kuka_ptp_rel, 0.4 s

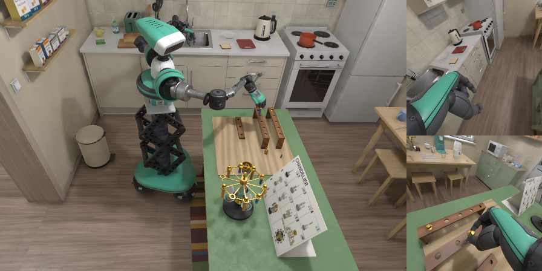R joints 98 47 -97 89 52 -84 121, 627 -288 216, 31 14 -94, 36 -93 -2, 1, tips 15 36 124, 16 59 125, 7 45 63, -10 43 56, -22 42 51. L joints 122 113 -78 134 88 -90 54, 327 404 380, 13 -23 -97, -87 -50 0, 16, tips 15 -25 124, 15 -69 126, 6 -43 74, -10 -40 66, -22 -39 59. Torso joints 290. Base. Camera -218 -1558 1278, 24 69 -68, 95 -29 4

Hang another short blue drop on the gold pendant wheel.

R: PTP_REL {A1 0.23, A2 1.28, A3 0.28, A4 1.30, A5 0.03, A6 -0.34, A7 -0.26}
R: GRIP(0.3)
L: PTP_REL {A1 0.05, A2 0.05, A3 0.06, A4 0.09, A5 0.05, A6 -0.06, A7 0.03}
L: GRIP(16.2)
